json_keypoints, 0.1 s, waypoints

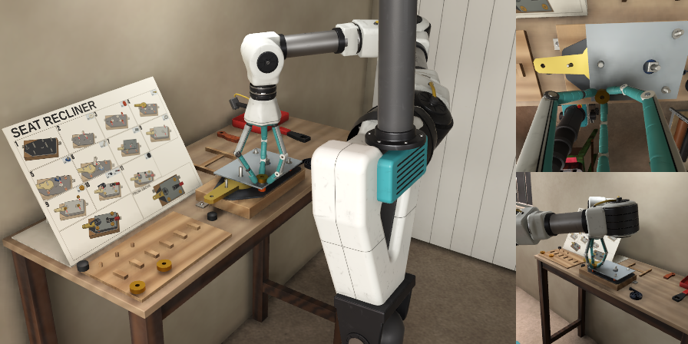R 422 -253 67, 0 -1 -100, -51 -86 1, 23, tips 0 -18 198, 18 6 199, -12 12 199. Base. Camera -307 791 708, 52 -73 -44, -81 -58 1
{"arm": {"points": [422.4, -252.7, 186.8, 432.8, -234.9, 66.6, 411.1, -271.9, 66.9], "thumb": [0.0, -17.7, 198.0], "index": [17.6, 6.1, 198.5], "middle": [-12.1, 12.2, 198.6]}, "base": [0.0, 0.0, 0.000]}

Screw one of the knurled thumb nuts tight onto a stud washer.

{"arm": {"points": [423.4, -252.4, 186.6, 430.6, -241.2, 66.5, 415.2, -265.2, 66.7], "thumb": [0.0, -0.3, 192.0], "index": [-9.7, -0.8, 188.1], "middle": [1.9, -13.4, 189.0]}, "base": [0.0, 0.1, 0.000]}
